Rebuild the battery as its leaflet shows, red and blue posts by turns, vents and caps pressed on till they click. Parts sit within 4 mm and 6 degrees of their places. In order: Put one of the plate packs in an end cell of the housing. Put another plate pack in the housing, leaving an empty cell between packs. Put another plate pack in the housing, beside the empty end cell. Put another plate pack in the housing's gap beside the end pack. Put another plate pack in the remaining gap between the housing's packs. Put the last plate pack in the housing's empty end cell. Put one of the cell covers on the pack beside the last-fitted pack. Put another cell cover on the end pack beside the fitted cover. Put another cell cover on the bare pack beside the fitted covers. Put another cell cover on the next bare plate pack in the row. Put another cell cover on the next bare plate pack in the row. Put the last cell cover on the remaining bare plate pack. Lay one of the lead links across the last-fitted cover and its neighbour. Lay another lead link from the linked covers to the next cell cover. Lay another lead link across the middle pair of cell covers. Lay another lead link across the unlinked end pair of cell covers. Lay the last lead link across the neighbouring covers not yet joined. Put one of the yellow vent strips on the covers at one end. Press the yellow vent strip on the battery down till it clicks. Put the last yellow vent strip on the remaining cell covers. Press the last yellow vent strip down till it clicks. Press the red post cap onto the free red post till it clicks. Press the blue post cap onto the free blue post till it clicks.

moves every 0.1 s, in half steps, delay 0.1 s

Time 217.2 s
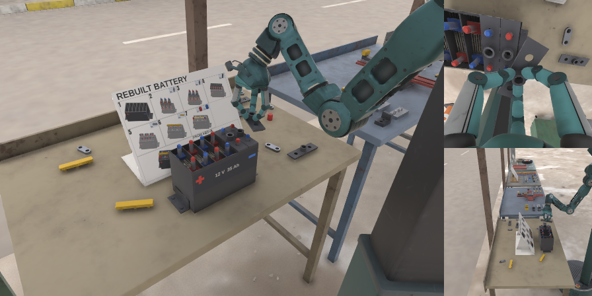C535 R518609451500600500595500530015t500486650i514508651m484509651e569588413

R428502463500468502500t499527482i460482465m541478460
R437506467500472502500t499527483i460482466m541478461
R451508474500476500500i460482465m541478461
R465506481498482500500i460483465m541478461
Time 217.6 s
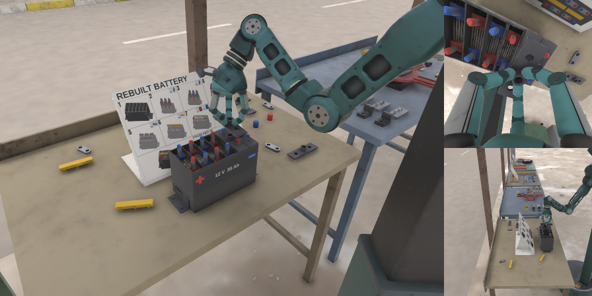C535 R503609443500600500585500552015t500486651i514508651m484509651e560584413

R481504490498490502500t499527483i460483466m541478461
R493502497500496502500t499527483i460483466m541478461
Rt499527483i460483466m541478461
Rt499527483i460483466m541478461
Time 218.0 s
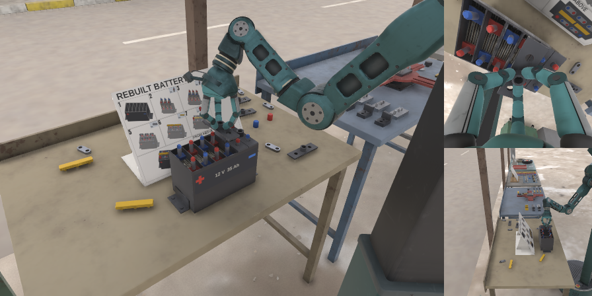C535 R498611441500600500580500560015t500486651i514508651m484509651e557583413

Rt499527483i460483466m541478461
R500506500500502500500t499527483i460483465m541478460
R500514498500504500500t499527483i460483465m541478460
R500518498500506500500t499527483i460483465m541478460
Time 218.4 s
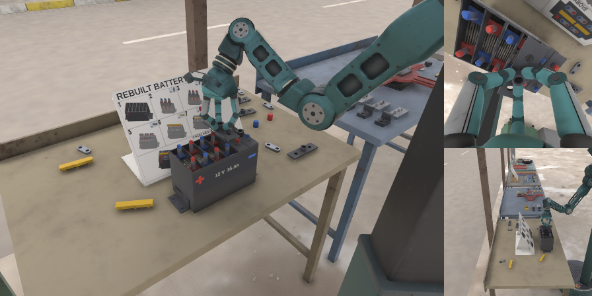C535 R498612441500600500581500559015t500486651i514508651m484509651e557583413

R500516500t499527483i460483466m541478461
R500514500500502500500t499527483i460483466m541479461
R502516500t499527483i460483465m541478460
R502518500t499526483i460483465m542478460
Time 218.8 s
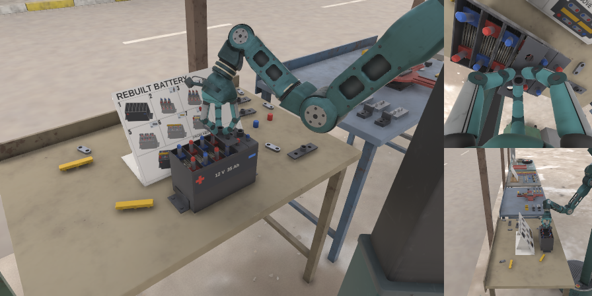C535 R498615441500600500582500557015t500486651i514508651m484509651e558584412

R500518500t499526483i460483465m541478460
R500518500t499526484i460483466m541479461
R500520498t499526484i460483466m541479461
R500520500t499526483i460483465m542478460
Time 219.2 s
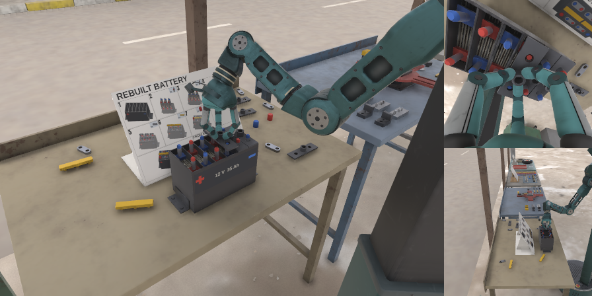C535 R498619441500600500582500557015t500486651i514508651m484509651e559585411

R500520500t499526484i460483466m542478460
R500518500t499526483i460483465m542478460
R500514500t499526484i460483466m541479461
R500508500t499526484i460483466m541479461
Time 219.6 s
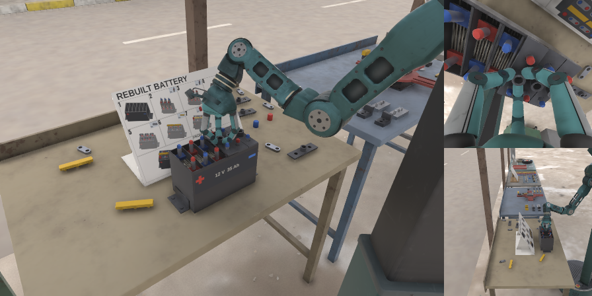C535 R498623440500600500582500557015t500486651i514508651m484509651e560585410

Rt499526484i460483466m542478460
Rt499526484i460484466m541479461
Rt499526484i459484466m541479461
Rt499524486i463482470m539480466
Rt500511494i481492489m520490488
Rt500499500i500500501m501500500
Ri501500500m499500500
Rt500499500i501501500m499500500
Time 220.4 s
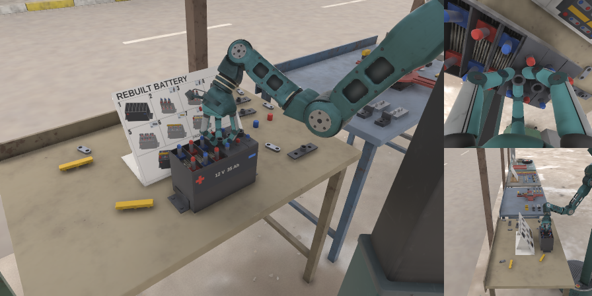C535 R498624441500600500582500557018t500484651i515509652m483510652e560586410

Rt500499499i501501499m499501499
Rt500497499i502501499m498501499
Rt500492500i506503500m495503500
Rt500492501i506504501m494503501
Ri505503501m497502501
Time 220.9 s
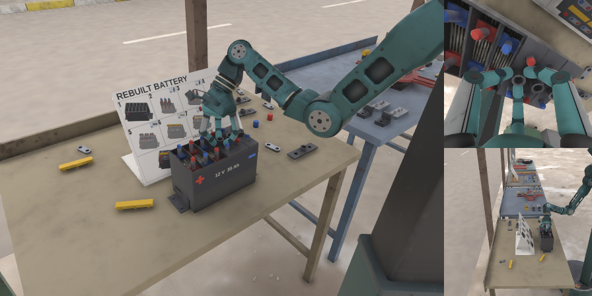C535 R498624441500600500582500557025t500480651i518510651m481511651e560586410

Rt500498501m498501501
R500492500t500499501i503501501
R500480500m499500501
R505464505500504500500i501500501m500500501
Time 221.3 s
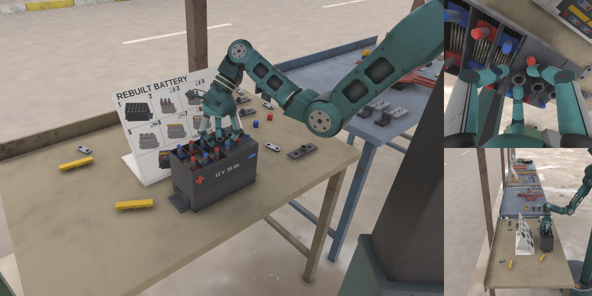C535 R498623440500600500582500557035t500475652i522513652m477513652e560586410

R515452513500508500500m501500500
R540456530500520500500i499499500
R566474549498534498500
R583490557498544498500
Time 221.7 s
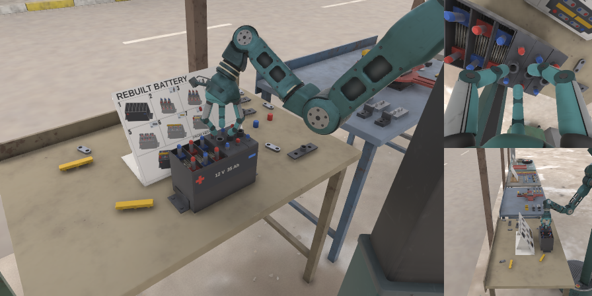C535 R501615444500600500586500550036t500474652i523513653m477513653e561585412

R587498558500546500500
R586510555500548500500
R585520551500548498500
R586528546502550498500
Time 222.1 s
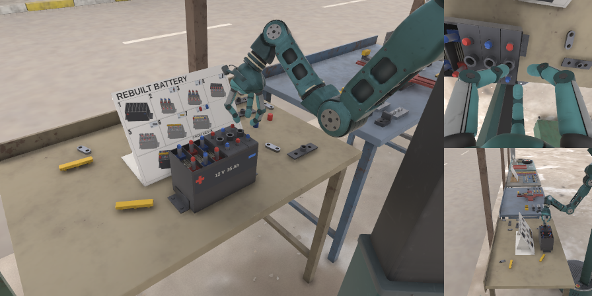C535 R519614456499600499598501519035t500474652i522513653m478513652e571588413

R586534544502550500500
R585540542502550500500
R583544543502550498500
R583546541500550498500
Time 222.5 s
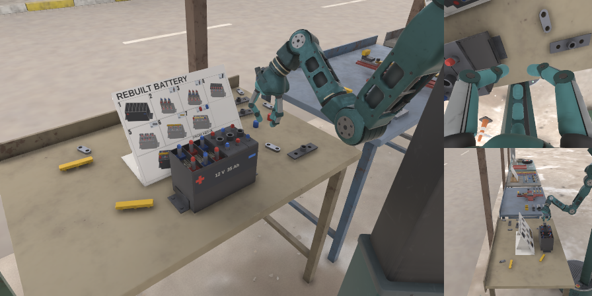C535 R538621466499600499598501482035t500474652i522513653m478513652e581592409

R581546539502550500500
R581548539502550500500
R581548539502550498500
R576546538500546498500
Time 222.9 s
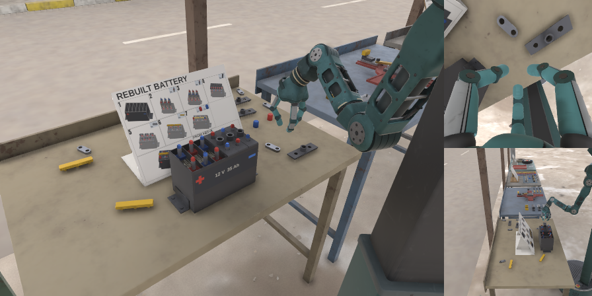C535 R556631475499600499585500447035t500474652i522513653m478513652e587594405

R569542534502542500500
R556534529502534500500
R541526519502526498500
R523514511502514498500
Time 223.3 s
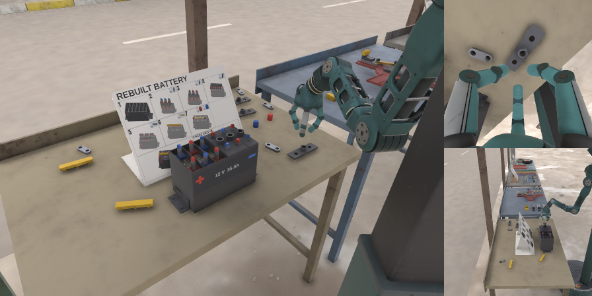C535 R571640482499600499564500423035t500474652i522513653m478513652e590594404

R509504504
hold
R500500500500500500500
hold
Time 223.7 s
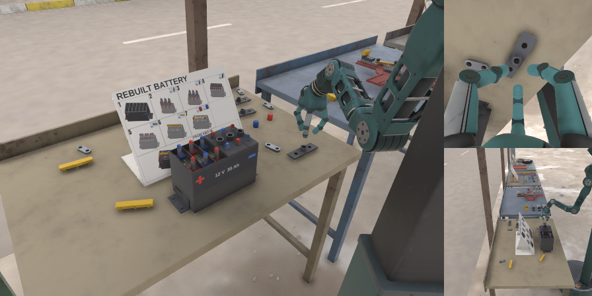C535 R574642483500600500559500419035t500474652i522513653m478513652e591594404

R498512500
R496530501
R496544499500502500500
R496554499
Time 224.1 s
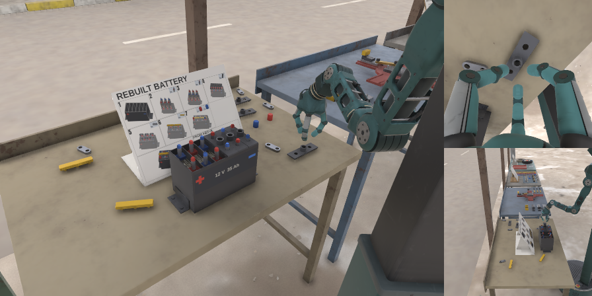C535 R573646483500600499559499419035t500474652i522513653m478513652e591594404

R498554500
R498546500502500500500
R500534500
R500524500
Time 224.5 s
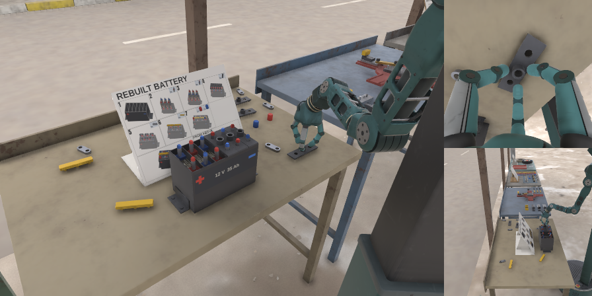C535 R573657483500600500558500419035t500474652i522513653m478513652e590594404

R500514500
hold
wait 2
Rt500504500i496498500m503498500
Rt500505500i495497500m504498500
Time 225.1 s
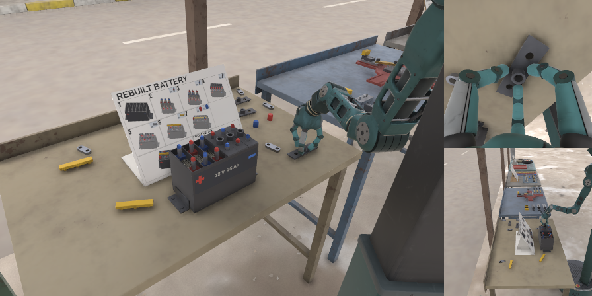C535 R573660484500600500558500419035t500474652i522513653m478513652e590594404

Rt500505500m504498500
Rt500505500i495497500m504498500
Rt500505500i495497500m504498500
Rt500505500i495497500m504498500
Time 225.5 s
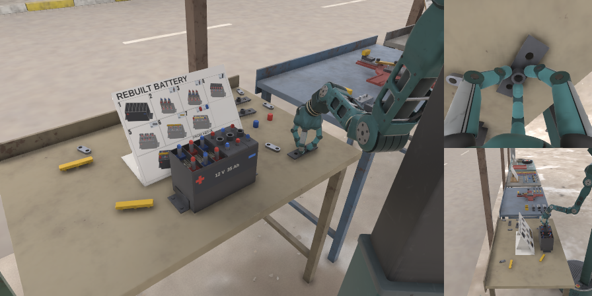C535 R573660484500600500558500419024t500480652i518510653m481511652e590594404

Rt500500499i499500499m504498500
Rt500503499i495497498m503498499
Rt500517491i478487486m520488487
Rt500528484i467481475m531482476
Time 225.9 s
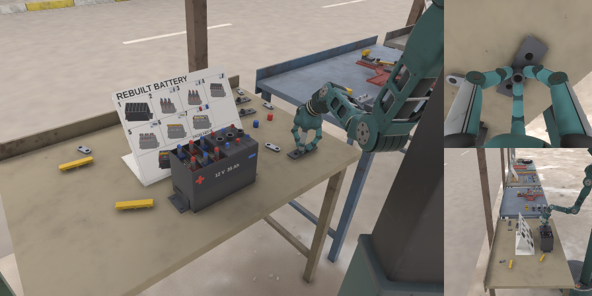C535 R573660483500600500558500419020t500482653i516509653m484509653e590594404

R500496500t500526485
R500484500i469482476m529483478
R500466498
R495446497500498500500
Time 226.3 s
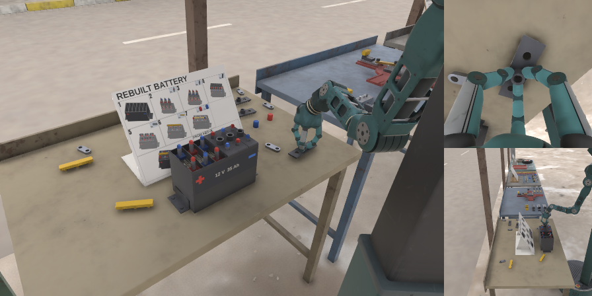C535 R573657483500600500558500419016t500484652i514508652m486508651e590594404

R486432491500490500500
R467426481500478500500t500525485i468481476m530483478
R450430470500468500500t500529482i465479471m533481473
R441438466498464500500t500532479i462478466m536479468
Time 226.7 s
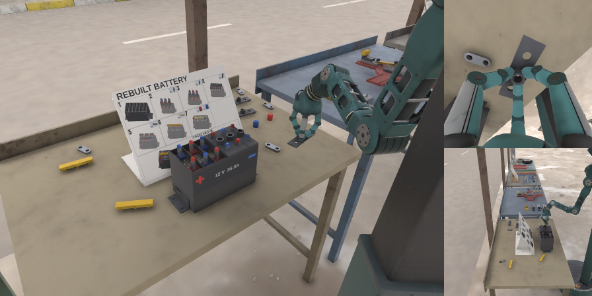C535 R568643480500600501567501425016t500484652i514508652m486508651e590595402

R441444464498462500500t500533477i460477463m538478465
R441448464498462500500
R441450466498462500500
R439452466498464500500
